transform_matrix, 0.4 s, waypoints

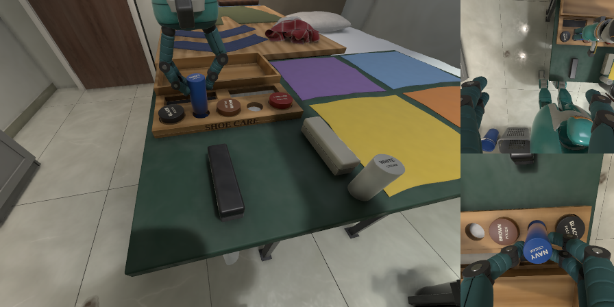R 511 -21 885, 0 1 -100, -1 100 1, 25, tips 0 -22 146, 12 22 147, -12 17 146. L 400 182 1254, 0 0 -100, 0 -100 0, 126, tips 0 75 145, 12 -74 147, -12 -74 147. Base. Head -12 48. Camera 185 -16 1041, 65 -14 -74, -21 -98 0
right matrix: -1.000 -0.009 0.005 0.511 -0.009 1.000 0.006 -0.021 -0.005 0.005 -1.000 0.885; gripper: 0.025; thumb: 0.000 -0.022 0.146; index: 0.012 0.022 0.147; middle: -0.012 0.017 0.146
left matrix: 1.000 -0.001 -0.001 0.400 -0.001 -1.000 -0.001 0.182 -0.001 0.001 -1.000 1.254; gripper: 0.126; thumb: 0.000 0.075 0.145; index: 0.012 -0.074 0.147; middle: -0.012 -0.074 0.147
base: 0.000 0.000 0.000
head: -0.209 0.839

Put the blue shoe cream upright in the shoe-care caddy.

right matrix: -1.000 0.000 0.000 0.511 0.000 1.000 0.000 -0.021 0.000 0.000 -1.000 0.882; gripper: 0.010; thumb: 0.000 -0.014 0.143; index: 0.012 0.014 0.145; middle: -0.012 0.011 0.144
left matrix: 1.000 0.000 -0.001 0.399 0.000 -1.000 -0.001 0.182 -0.001 0.001 -1.000 1.255
base: 0.000 0.000 0.001
